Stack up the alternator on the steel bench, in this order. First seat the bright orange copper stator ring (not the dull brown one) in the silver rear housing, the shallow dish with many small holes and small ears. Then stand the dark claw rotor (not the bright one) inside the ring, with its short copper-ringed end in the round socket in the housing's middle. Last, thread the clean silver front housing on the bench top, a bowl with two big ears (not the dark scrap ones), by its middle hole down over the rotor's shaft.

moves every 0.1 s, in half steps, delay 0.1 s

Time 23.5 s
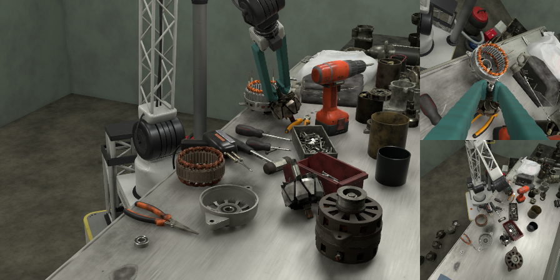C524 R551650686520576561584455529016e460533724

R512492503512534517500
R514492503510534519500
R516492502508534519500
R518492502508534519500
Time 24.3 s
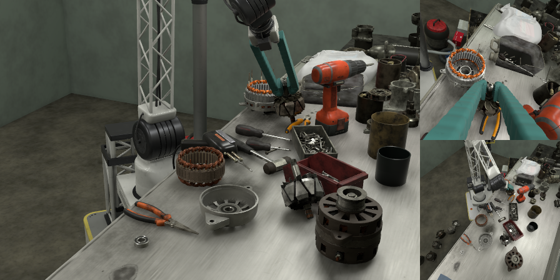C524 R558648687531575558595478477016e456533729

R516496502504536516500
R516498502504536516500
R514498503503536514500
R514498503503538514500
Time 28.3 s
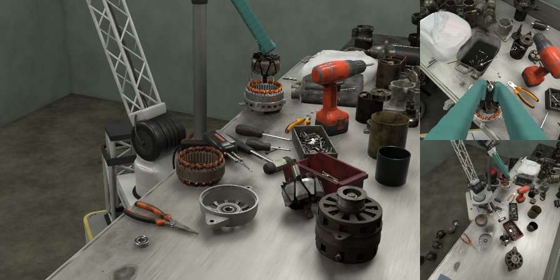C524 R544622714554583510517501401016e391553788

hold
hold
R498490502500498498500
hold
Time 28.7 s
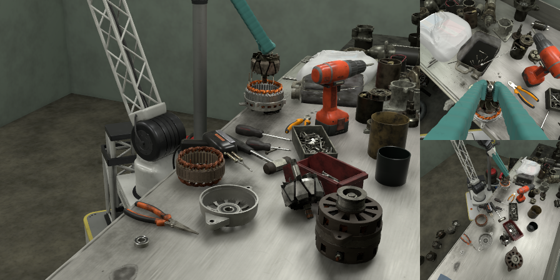C524 R544622714554584509516500401016e391553788

hold
R498492500
R498500502
R498508500
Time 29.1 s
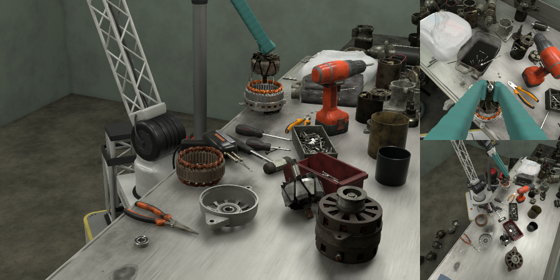C524 R544623714554583509517500401016e391553788

R498516502
R498522502
R498526500
R496530498
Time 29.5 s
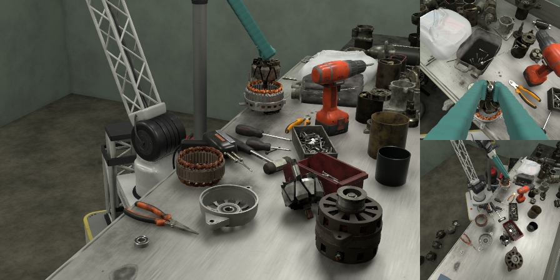C524 R545628714555583509517500401016e390553788

R496526498
R496520500
R496510500
R496502498
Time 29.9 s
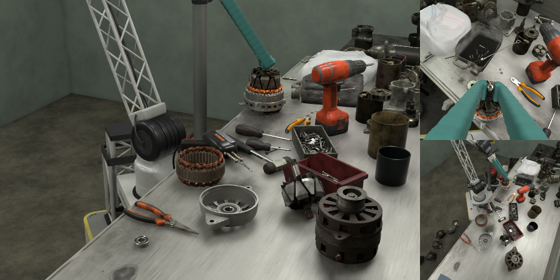C524 R545635714555583509517500401016e390554789

R496496498
hold
hold
hold
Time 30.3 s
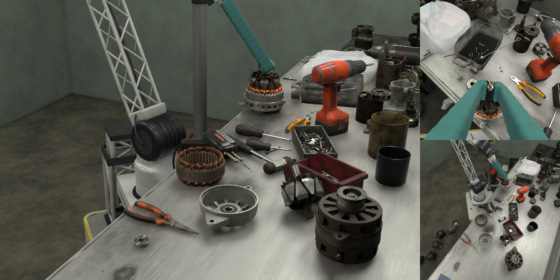C524 R545638714554584509517500401016e390553788

hold
hold
R496488500
R498488500500500500500
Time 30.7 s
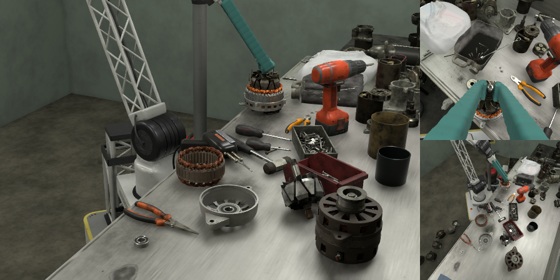C524 R545638714554584509517500401016e390553788

hold
hold
hold
hold
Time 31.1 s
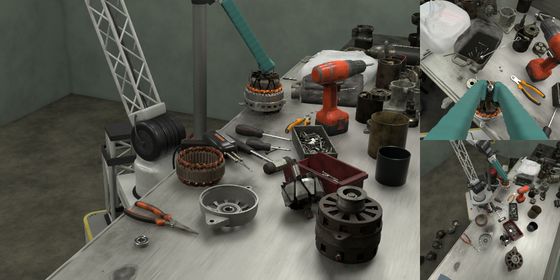C524 R545638714554584509517500401016e389553787

hold
R496490502
hold
R498494502
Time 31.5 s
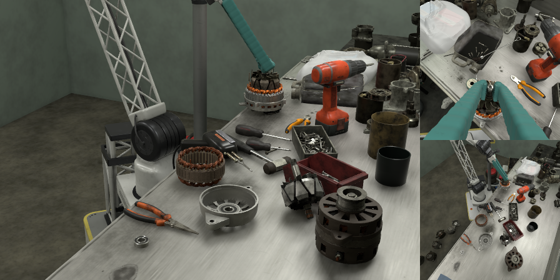C524 R545638714554584509517500401016e389553787

R498496498
hold
R498494500
R496496500
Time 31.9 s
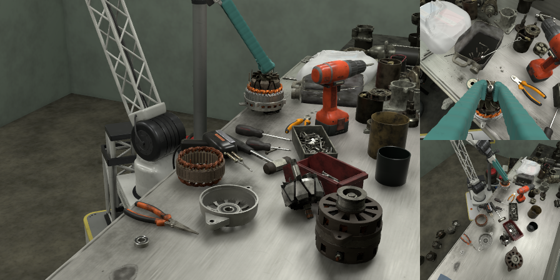C524 R545639714554584509517500401016e389554788

R498496500
R498498500498502500500
R498498498
R498500500
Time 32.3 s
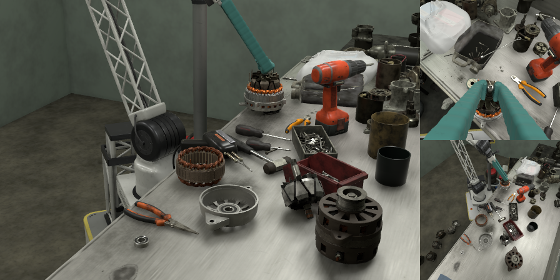C524 R544639714554584509516500401016e389554788

R498500500
R498504500
R498506500
R498490500500500500500
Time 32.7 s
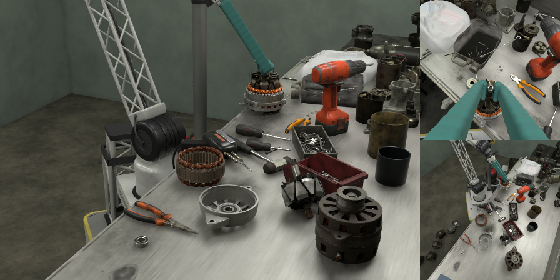C524 R544639714554583508516500401016e389554789

hold
hold
hold
hold
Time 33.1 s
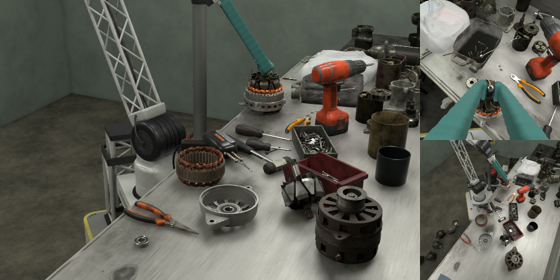C524 R544639714554584508515500401016e388554788

hold
R498490498
R496488498
hold
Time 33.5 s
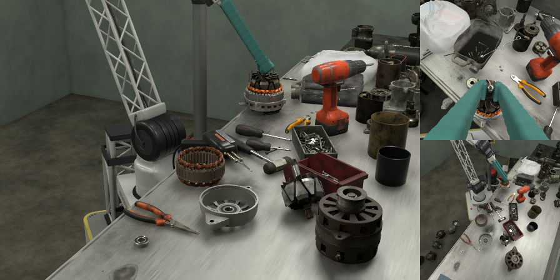C524 R544639714554584509516500401016e389554789

R496490500
R498492502500500500500
R498492500
R498492500500500500500
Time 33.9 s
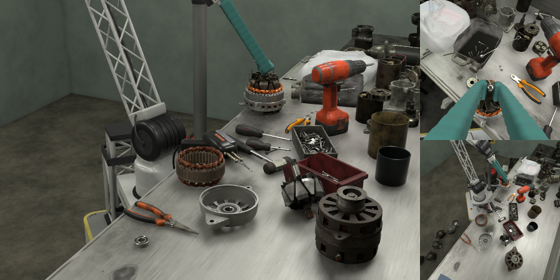C524 R544639714554584508516500401016e389554789

hold
R498492498
R498492500500500500500
R498494500
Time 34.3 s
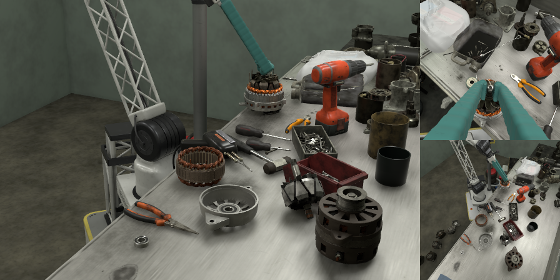C524 R544640714554584508516499401016e388554788

R496492500
R496494502500500500500
R496496500
R496498498
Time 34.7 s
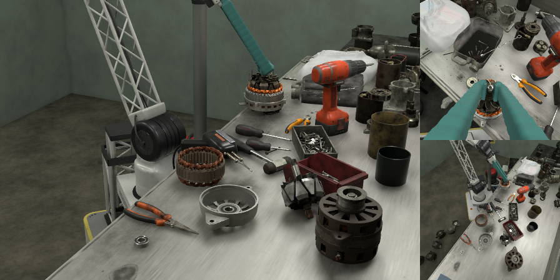C524 R544641714553584508515500401016e388554787

R498498502
R498500500
R498500500
R498500500
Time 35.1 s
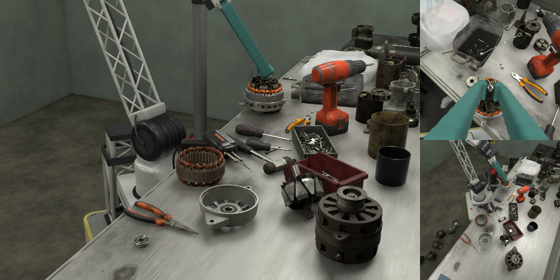C524 R544643714553584508515500401016e387554786

R498500500500500500500
R496500500
R496500500
R498498504
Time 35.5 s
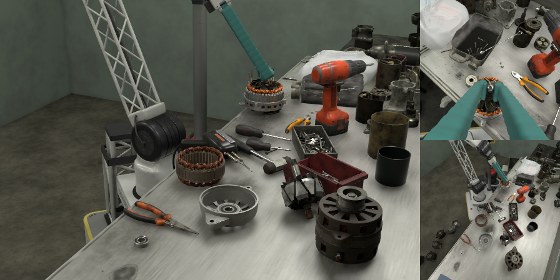C524 R544645714553585507515499401016e386554785

R498498500
R498502500
R498504500
R498490500500500500500
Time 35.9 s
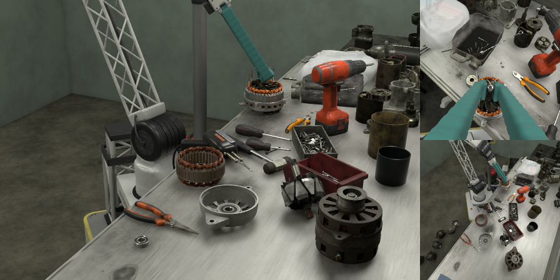C524 R544646715553584508515500401016e387554786

hold
hold
hold
hold
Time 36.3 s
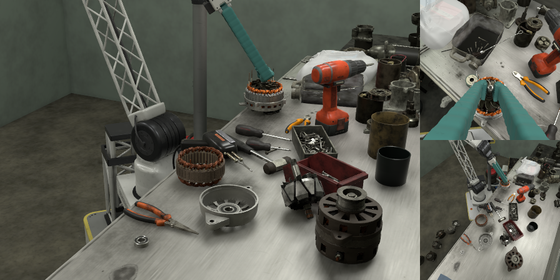C524 R544646715553585508515499401016e387554785

R500498500500500500514
hold
hold
hold
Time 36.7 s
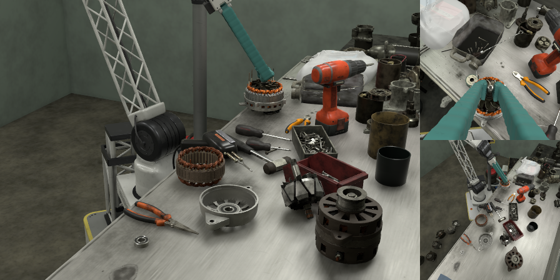C524 R544646715553584508515499401017e387554785

hold
hold
hold
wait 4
R500498502
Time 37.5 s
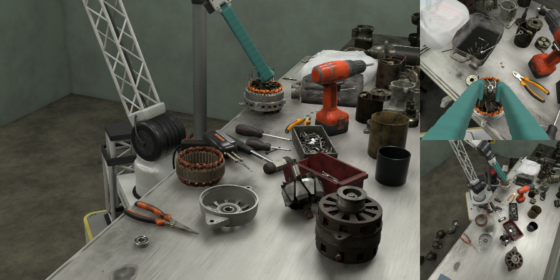C524 R544646715553584508515499401030e387554786

hold
hold
hold
R498482498
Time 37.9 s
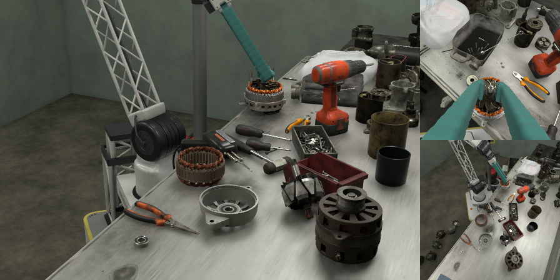C524 R544645715553585508515499401030e386554785

R495464492
R490458479
R488460465
R485462457500500500500
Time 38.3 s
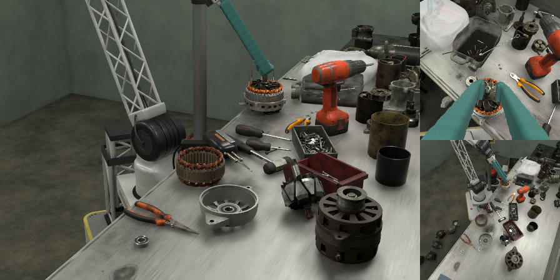C524 R543639712553584508515499401030e389554789

R485468451500502500540
R486482447500502502540
R486490441498502502540
R486494441498504502540
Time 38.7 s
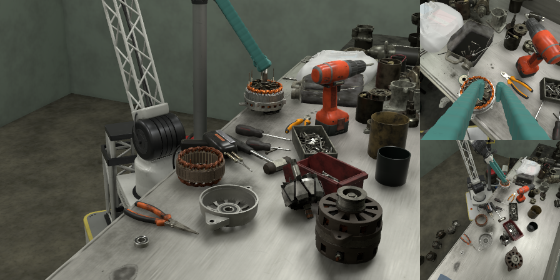C524 R540633702554584508515500401030e405551797

R481496434498508502540
R480500422498510502540
R479502414496514500540
R478506404496522500540
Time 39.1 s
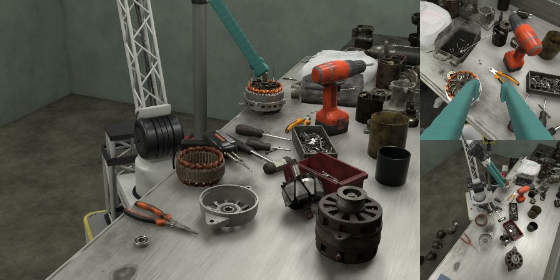C524 R536632687556583506510500400060e421548798

R475508396496530500540
R474510390496534500540
R474510388494536499540
R474508390494538499540
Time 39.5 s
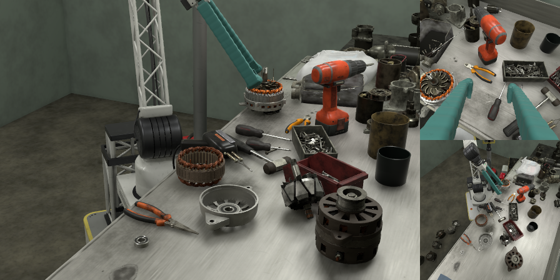C524 R531633665557582494490499400096e434545796

R474508390494538499540
R474508390494538499540
R474508390494538499537
R474508390494538499500
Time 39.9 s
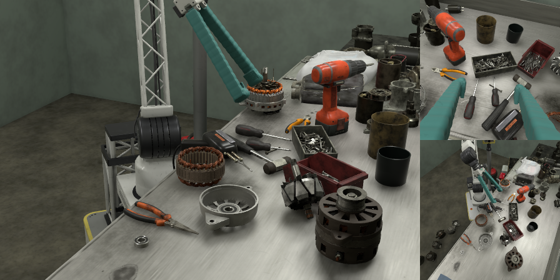C524 R526635642556580478466499406132e441543792

R474508388494538497500
R474508388494538497500
R474508390494538497500
R476508390494538497500
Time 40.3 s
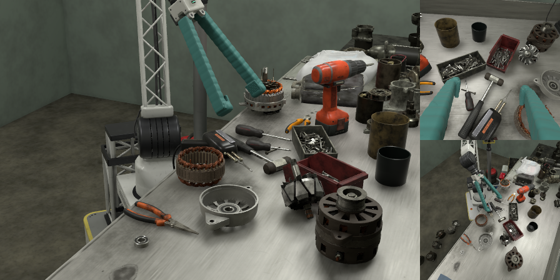C524 R520637619551578464443499418156e444540785

R476506390494538497500
R476506390494536497500
R478506390492536497500
R478508390492538497500
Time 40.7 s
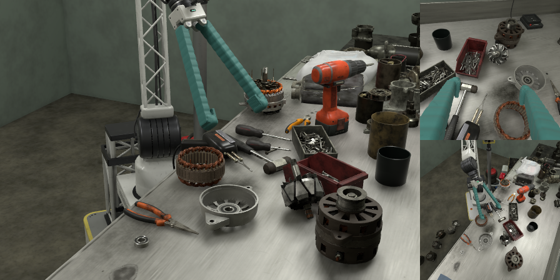C524 R515638596542576451425500434156e445538774

R478508390494536497500
R478508388494532497500
R478512390494528497500
R481518391494522497500
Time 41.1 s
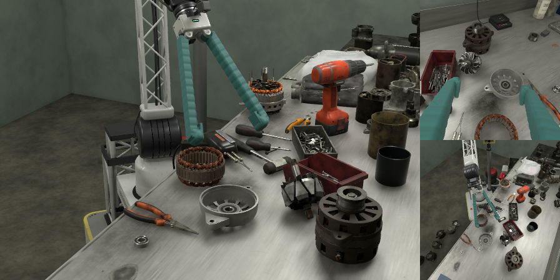C524 R511640573531574441412500453156e446535760

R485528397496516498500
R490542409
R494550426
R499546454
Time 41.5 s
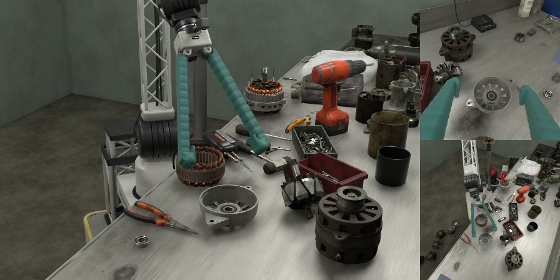C524 R508647553527574438408501461156e451533741

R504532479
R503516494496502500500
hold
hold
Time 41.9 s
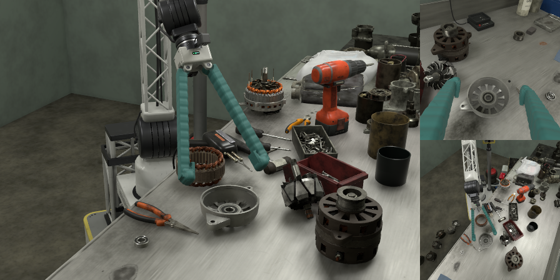C524 R508653549526573437408500462156e453533734

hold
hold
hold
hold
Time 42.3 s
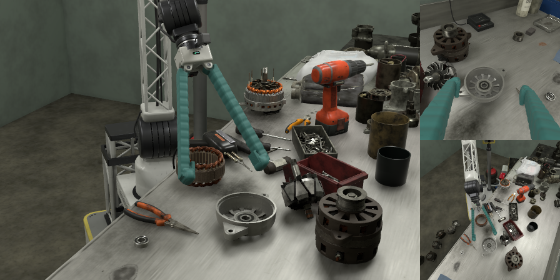C524 R508652549526573437408500462156e453533734

R506500497500484516500
R511500493499464532500
R513502491501448548500
R509502493500440556500
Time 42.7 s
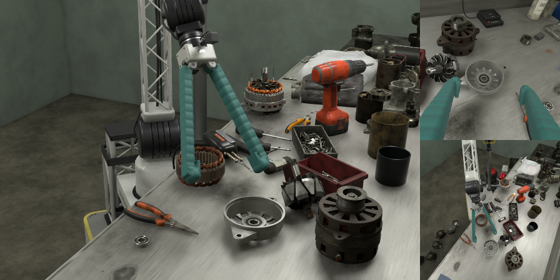C524 R509652548525576440416486447156e453533731

R510500495500436560500
R508500495500434560500
R509502493502434560500
R507500493500436560500
